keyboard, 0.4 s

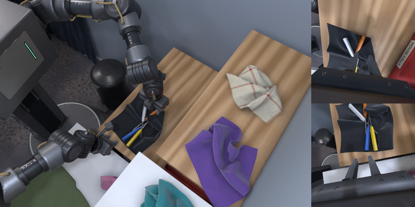R -206 978 351, 29 88 38, 80 0 -61, 30. L -30 957 479, 0 100 0, 80 0 -61, 29. Base. Camera 1842, -2 88 47, 100 3 0

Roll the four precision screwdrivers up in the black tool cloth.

R> a2 f3 w35 k9 j7 x4 L> a39 f15 w46 x4
